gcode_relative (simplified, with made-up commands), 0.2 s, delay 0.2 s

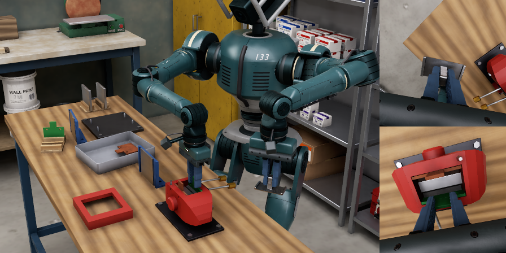R 499 28 120, 0 0 -100, -51 -86 0, 25. L 540 280 212, 0 0 -100, 9 -100 0, 13. Base. Camera 1665 719 865, -79 -48 -39, -52 86 0

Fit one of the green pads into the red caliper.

T1 G91 G1 X0.0 Y-0.1 Z-0.9 A0.0 B0.0 C0.0 S42.5
T2 G91 G1 X0.0 Y0.0 Z0.0 A0.0 B0.0 C0.0 S0.0
